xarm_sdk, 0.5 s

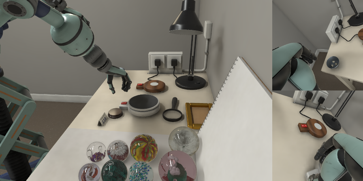R 527 -402 87, -1 1 -100, 100 -3 -1, 37, tips 15 21 125, 21 73 126, 4 73 125, -12 73 122. L 507 -46 308, 0 0 -100, -100 0 0, 96, tips 15 12 123, 21 -106 124, 4 -106 125, -13 -107 122. Camera 137 -1175 509, 48 76 -45, 83 -56 -6
right.set_servo_cartesian([527.4, -401.7, 86.7, -179.5, -0.7, 88.5])
right.set_gripper_position(325)
right.move_thumb(14.9, 21.2, 124.8)
right.move_index(21.0, 72.8, 125.6)
right.move_middle(4.0, 72.9, 125.4)
right.move_ring(-12.4, 73.1, 121.9)
left.set_servo_cartesian([507.3, -45.8, 308.5, -179.9, 0.1, -89.9])
left.set_gripper_position(850)
left.move_thumb(15.1, 12.0, 123.1)
left.move_index(21.1, -105.7, 124.2)
left.move_middle(4.0, -106.2, 125.3)
left.move_ring(-12.5, -106.9, 121.6)

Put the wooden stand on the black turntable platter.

right.set_servo_cartesian([506.8, -421.1, 77.9, -179.8, -0.4, 66.1])
right.set_gripper_position(686)
right.move_thumb(14.8, -0.7, 124.9)
right.move_index(21.0, 94.4, 125.6)
right.move_middle(3.9, 95.2, 125.4)
right.move_ring(-12.4, 95.2, 121.9)
left.set_servo_cartesian([507.6, -45.4, 308.3, -179.9, 0.0, -89.9])
